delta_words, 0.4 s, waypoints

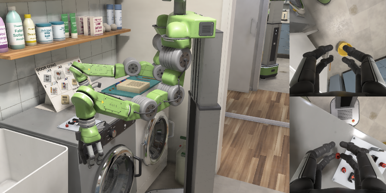R -288 659 1635, 35 94 2, 6 0 -100, 10, tips 18 -13 146, 18 13 146, -18 13 147, -18 -14 147. L -204 624 1002, 5 100 -6, 61 -8 -79, 24, tips 18 20 147, 18 -20 146, -18 -20 146, -18 20 146. Base. Camera 1573, 0 34 94, 100 0 0

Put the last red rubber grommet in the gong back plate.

R left 2 down 1 near 46 ccw 11 open 1t500500500i500500500m500495499r500505498 L close 1t500500500i500500500m500500500r500500500 B500500500
